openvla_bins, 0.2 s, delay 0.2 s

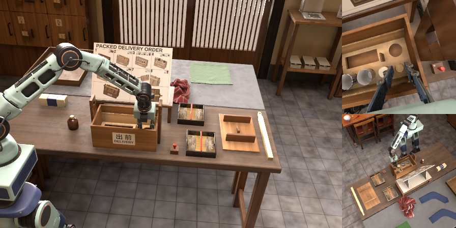R -123 75 1675, -2 60 80, 100 8 -3, 38. Base. Camera 1931, 5 -82 -58

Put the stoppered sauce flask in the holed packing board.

117 108 119 127 139 135 71 128 128 128
